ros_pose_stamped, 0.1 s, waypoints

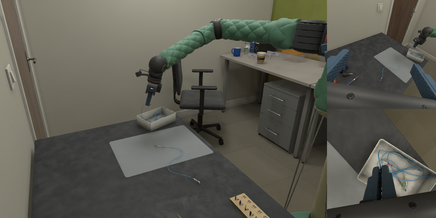R 592 -740 128, 20 -21 -96, -63 -78 4, 4. L 583 55 513, 48 -83 -29, -87 -49 -6, 110. Camera 1203 325 637, -50 -76 -41, -83 56 -2
right_pose: {position: {x: 0.5924, y: -0.7404, z: 0.1276}, orientation: {x: 0.934, y: -0.327, z: 0.128, w: 0.066}}
right_gripper: {position: 0.0036}
left_pose: {position: {x: 0.5828, y: 0.0549, z: 0.5128}, orientation: {x: 0.684, y: -0.420, z: 0.525, w: 0.282}}
left_gripper: {position: 0.1100}

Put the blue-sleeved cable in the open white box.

right_pose: {position: {x: 0.5836, y: -0.7418, z: 0.0995}, orientation: {x: 0.930, y: -0.324, z: 0.155, w: 0.081}}
right_gripper: {position: 0.0051}
left_pose: {position: {x: 0.5827, y: 0.0542, z: 0.5129}, orientation: {x: 0.683, y: -0.420, z: 0.526, w: 0.282}}
